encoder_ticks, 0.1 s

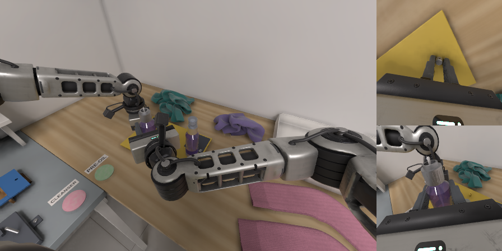R joints 75 -4 -104 105 -12 -71 -85, 402 220 1002, 75 64 -15, 65 -76 0, 43. L joints 97 53 -115 91 -86 70 -22, 474 300 873, 0 0 -100, 86 52 0, 20. Torso joints 409. Base. Head 15 42. Camera 121 21 1288, 72 19 -67, 25 -97 0
2896,2007,869,3245,1915,1242,1084,43,3149,2647,741,3087,1068,2849,1799,20,409,0,0,2048,2215,2526

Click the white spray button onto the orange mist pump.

2896,2007,869,3245,1915,1242,1084,33,3150,2648,742,3087,1069,2851,1799,14,409,0,0,2048,2214,2524
